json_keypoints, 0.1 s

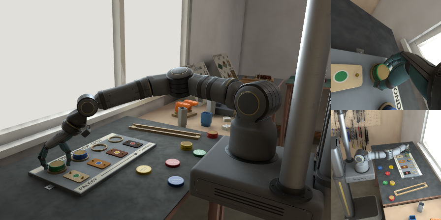R 613 243 33, 0 0 -100, 68 73 0, 53, tips 13 6 105, 18 73 106, 3 72 105. Base. Camera -66 758 453, 46 -84 -28, -87 -49 2
{"arm": {"points": [613.5, 243.6, 153.4, 588.5, 216.5, 33.5, 638.4, 270.2, 33.4], "thumb": [13.2, 6.3, 104.7], "index": [18.0, 72.6, 105.7], "middle": [3.2, 71.9, 105.1]}, "base": [0.0, 0.0, 0.000]}

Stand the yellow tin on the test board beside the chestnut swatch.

{"arm": {"points": [613.5, 243.8, 153.7, 586.9, 215.0, 33.8, 640.0, 272.2, 33.6], "thumb": [13.2, 3.6, 104.6], "index": [18.0, 75.5, 105.6], "middle": [3.2, 74.3, 105.1]}, "base": [0.1, -0.2, 0.000]}
